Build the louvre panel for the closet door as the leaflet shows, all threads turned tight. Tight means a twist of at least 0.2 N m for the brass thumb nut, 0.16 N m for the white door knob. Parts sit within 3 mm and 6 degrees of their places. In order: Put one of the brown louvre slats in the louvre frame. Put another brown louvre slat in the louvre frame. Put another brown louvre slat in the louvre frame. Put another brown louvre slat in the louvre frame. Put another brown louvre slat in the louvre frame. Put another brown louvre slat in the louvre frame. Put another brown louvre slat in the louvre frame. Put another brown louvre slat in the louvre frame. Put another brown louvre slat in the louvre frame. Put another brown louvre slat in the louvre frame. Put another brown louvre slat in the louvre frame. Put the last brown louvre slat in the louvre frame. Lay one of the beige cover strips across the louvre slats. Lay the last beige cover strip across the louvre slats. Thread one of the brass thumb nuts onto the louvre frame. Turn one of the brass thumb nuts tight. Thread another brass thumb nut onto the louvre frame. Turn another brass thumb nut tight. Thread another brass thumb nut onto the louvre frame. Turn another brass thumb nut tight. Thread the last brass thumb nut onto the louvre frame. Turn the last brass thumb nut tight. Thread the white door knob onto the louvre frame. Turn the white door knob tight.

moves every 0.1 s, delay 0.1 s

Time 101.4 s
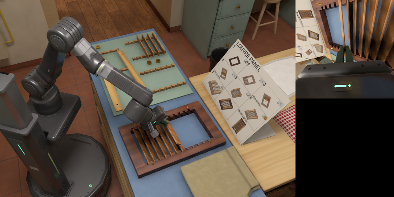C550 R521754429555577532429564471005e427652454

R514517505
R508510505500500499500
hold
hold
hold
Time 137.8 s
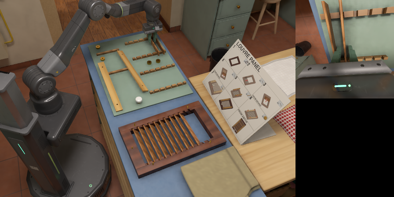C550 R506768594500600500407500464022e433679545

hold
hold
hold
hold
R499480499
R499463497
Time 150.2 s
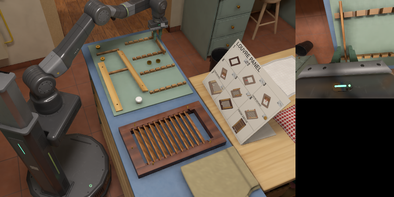C550 R514765597500600500407500464022e438687547

hold
hold
R498499499500500500478
hold
hold
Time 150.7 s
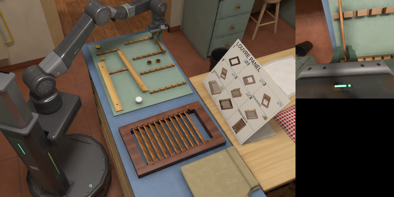C550 R514768597500600500407500464022e438688547

hold
hold
hold
R499480499
R500463497500500499500
R502460484501500498500
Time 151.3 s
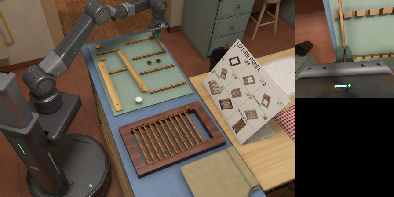C550 R514766597499600500407500464005e438687547

R505471469502500497500
R508483456502499495500
R508493450502499494500
R509498447503500494500
R509499447503500494500
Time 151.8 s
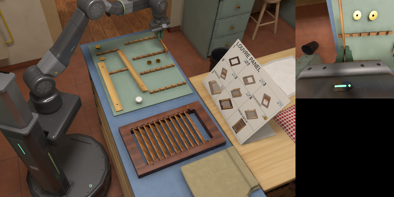C550 R517753579507600504407508464005e434671534

R509499447503499494500
R509498447503499494500
R510498447503500494500
R510499447503500494500
R509499447502500494500
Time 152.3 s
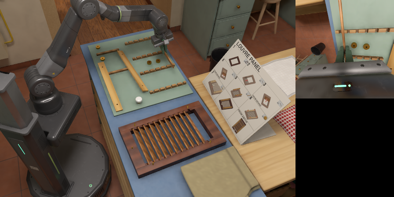C550 R523753551518598510409520464005e432658517

R509498447502500494500
R509498448503499494500
R509499448503499494500
R509499447503500494500
R509499447503500494500
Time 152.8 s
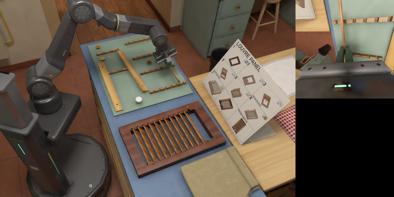C550 R529752519529594516413533465005e431653502

R509498448503499494500
R509498448503499494500
R509499448503500494500
R509499448502500494500
R510498448502500494500
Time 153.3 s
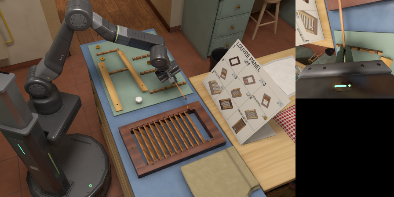C550 R535752490540589522417545466005e432651488

R509498448503500494500
R509499447503500494500
R509498448503499494500
R509498448503499494500
R510499448503500494500
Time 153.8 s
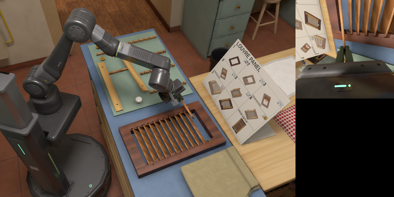C550 R540752462549583527423556468005e435654473

R511500450503500494500
R512503455502500494500
R515510471502500496500
R517517488501500498500
R517520500500500499500
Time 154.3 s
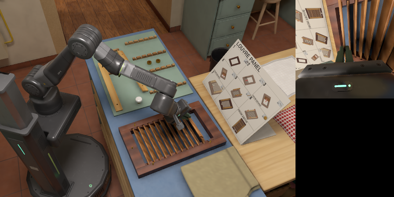C550 R547755439556577531429564471005e441661459

R514518505
R508510505
hold
hold
hold
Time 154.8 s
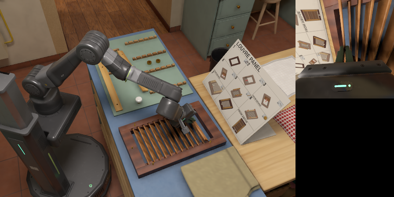C550 R552761440557576531429564471005e447667458

R499500501
hold
hold
R499500502
hold
hold
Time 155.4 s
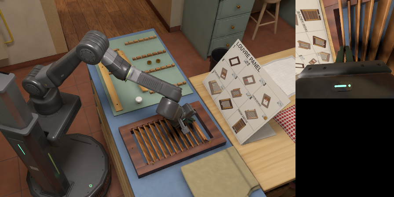C550 R552761441557576531429564471005e447667458

R499499501
hold
R500500501
R501502501
R503503502500499500500
R503503502
R503503501
R503502499
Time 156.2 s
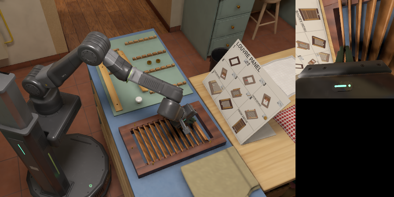C550 R554763441556576532429564470005e448669458

R503503499
R503504501499502499500
R503503502498502499500
R502503503497502499500
R502503503497502499500
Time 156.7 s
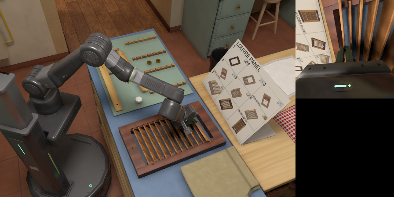C550 R556765441557576530429564470005e449671458

R502503503
R502503503499501500500
R502504502
R502504502
R502503502500501499500
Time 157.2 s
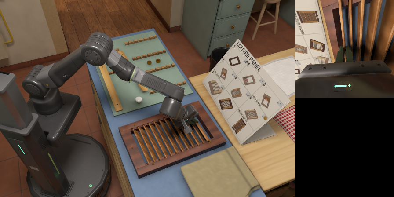C550 R557767442558577526429564470005e450671460

R502504503
R502504503
R503504502
R503504502
R502504502
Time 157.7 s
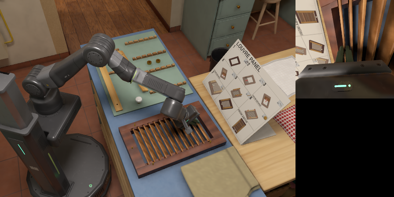C550 R559770443559576525429564471005e452673460

R502502502500500500510
R500501501500500500506
hold
R499499501
hold
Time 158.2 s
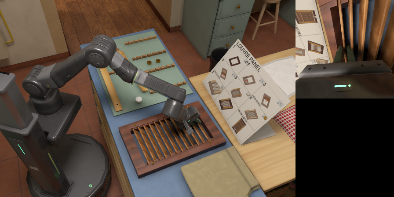C550 R560771444559576526430565470015e453674460

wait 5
R499498500
hold
hold
hold
R490487497
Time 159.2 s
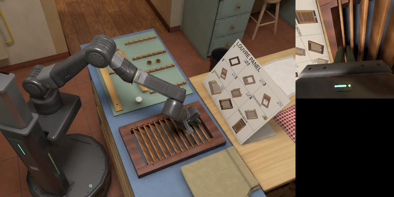C550 R560771443559576526429564471011e453674460

R480474493499500500539
R472467493499500501500
R468471498
R463481510499500504500
R458490522498500506500
